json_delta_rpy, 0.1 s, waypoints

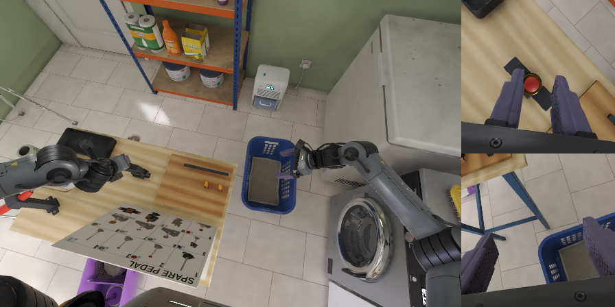R 498 -136 94, -3 65 -76, 99 -8 -11, 94. L 342 456 182, 42 31 -85, 60 -80 1, 32. Base. Camera 214 13 844, 35 8 -93, 23 -97 0

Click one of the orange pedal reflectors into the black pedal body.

{"right": {"position": {"x": 0.6, "y": -0.6, "z": 0.7}}, "left": {"position": {"x": 4.0, "y": -69.9, "z": -13.3}, "rotation": {"roll": -6.3, "pitch": 4.5, "yaw": 12.2}, "grip": 0.35}, "base": {"forward": 0.1, "left": -0.1, "turn_left": 0.0}}
